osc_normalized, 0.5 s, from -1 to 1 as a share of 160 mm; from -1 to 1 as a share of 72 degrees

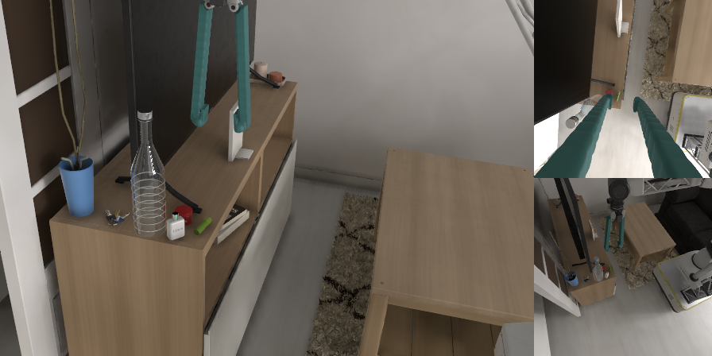R 315 903 291, -1 0 -100, 0 -100 0, 70. Camera -869 548 840, 85 17 -49, 23 -97 6

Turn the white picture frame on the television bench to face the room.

[0.713, 0.119, -0.107, 0.000, 0.000, 0.000, 0.26]
